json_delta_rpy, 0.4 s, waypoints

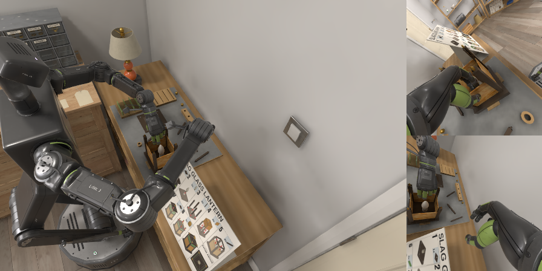R 523 -261 343, 0 1 -100, 65 76 1, 41, tips 15 19 124, 24 75 126, 6 75 125, -10 41 66, -22 39 59. L 423 -24 120, 3 -8 -100, 6 99 -8, 12, tips 15 -33 124, 23 -60 125, 7 -61 125, -10 -40 65, -21 -38 59. Base. Camera 192 -756 1130, 36 51 -78, 86 -50 8

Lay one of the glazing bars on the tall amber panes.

{"right": {"position": {"x": 0.1, "y": 0.0, "z": 0.0}, "thumb": {"thumb_x": -0.5, "thumb_y": 0.1, "thumb_z": 0.0}, "index": {"index_x": 0.1, "index_y": 0.7, "index_z": 0.0}, "ring": {"ring_x": 0.0, "ring_y": 0.0, "ring_z": 0.1}, "little": {"little_x": 0.7, "little_y": 0.1, "little_z": -0.8}}, "left": {"position": {"x": 0.6, "y": -0.1, "z": 19.4}, "rotation": {"roll": 0.4, "pitch": 0.0, "yaw": 0.0}, "grip": 0.17, "thumb": {"thumb_x": 0.0, "thumb_y": 2.0, "thumb_z": 0.0}, "index": {"index_x": 0.0, "index_y": -2.0, "index_z": 0.0}, "middle": {"middle_x": 0.0, "middle_y": -2.0, "middle_z": 0.0}, "ring": {"ring_x": 0.0, "ring_y": 0.2, "ring_z": 1.3}, "little": {"little_x": 0.0, "little_y": -1.0, "little_z": 0.7}}, "base": {"forward": 0.1, "left": 0.0, "turn_left": 0.0}}
